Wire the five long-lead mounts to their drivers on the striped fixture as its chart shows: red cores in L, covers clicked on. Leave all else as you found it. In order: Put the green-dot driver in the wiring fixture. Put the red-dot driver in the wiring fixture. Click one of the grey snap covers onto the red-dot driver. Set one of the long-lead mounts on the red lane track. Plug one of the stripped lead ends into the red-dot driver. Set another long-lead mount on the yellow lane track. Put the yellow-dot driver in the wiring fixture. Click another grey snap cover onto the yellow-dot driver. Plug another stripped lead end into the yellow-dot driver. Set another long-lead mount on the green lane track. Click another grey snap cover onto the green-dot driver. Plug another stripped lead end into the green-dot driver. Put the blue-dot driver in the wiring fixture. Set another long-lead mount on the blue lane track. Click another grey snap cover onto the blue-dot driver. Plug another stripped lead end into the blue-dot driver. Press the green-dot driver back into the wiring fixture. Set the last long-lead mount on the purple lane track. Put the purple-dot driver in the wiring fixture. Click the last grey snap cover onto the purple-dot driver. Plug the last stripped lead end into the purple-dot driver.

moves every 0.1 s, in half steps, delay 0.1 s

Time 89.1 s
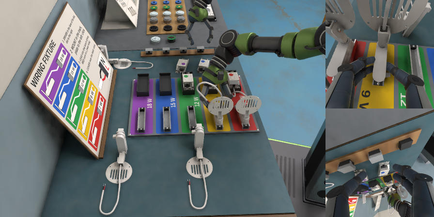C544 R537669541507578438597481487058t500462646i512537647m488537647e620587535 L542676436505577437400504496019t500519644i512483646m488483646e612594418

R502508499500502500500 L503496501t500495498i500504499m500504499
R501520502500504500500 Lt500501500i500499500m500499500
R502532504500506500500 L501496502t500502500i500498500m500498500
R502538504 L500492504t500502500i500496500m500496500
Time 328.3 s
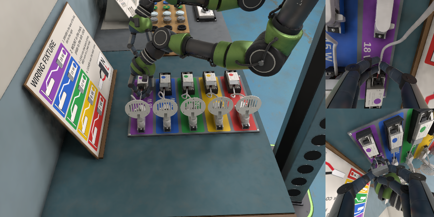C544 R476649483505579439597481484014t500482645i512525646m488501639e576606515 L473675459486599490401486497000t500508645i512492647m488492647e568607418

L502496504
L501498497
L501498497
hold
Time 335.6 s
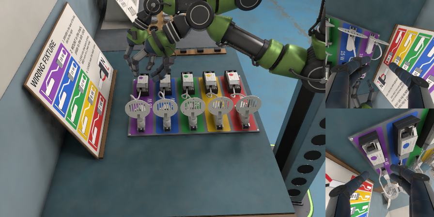C544 R473659483505580440597481482045t500469645i512531647m488530646e574605514 L482630429458591502412460474040t500529645i512472646m488472647e598608400

R510476546
R505488522
hold
hold
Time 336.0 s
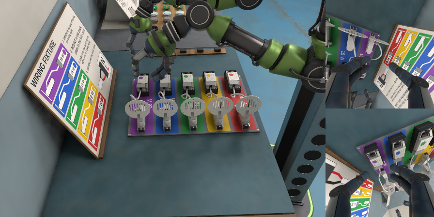C544 R475654492505580440597480483045t500469645i512530647m488530646e575606517 L482630429458591501412460474040t500529645i512472646m488472647e598608400

R503498501
hold
hold
hold
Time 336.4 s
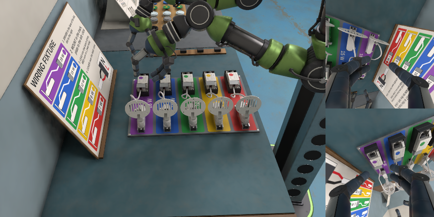C544 R475654493506580440597480483045t500469645i512530647m488530646e575606517 L482630429458591501412460474040t500529645i512472646m488472647e598608400

hold
hold
hold
hold
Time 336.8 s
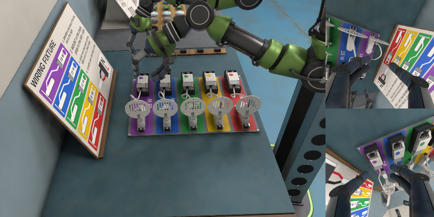C544 R475654493506580440597480483045t500469645i512530647m488530646e575606517 L482630429458591501412460474040t500529645i512472646m488472647e598608400

done
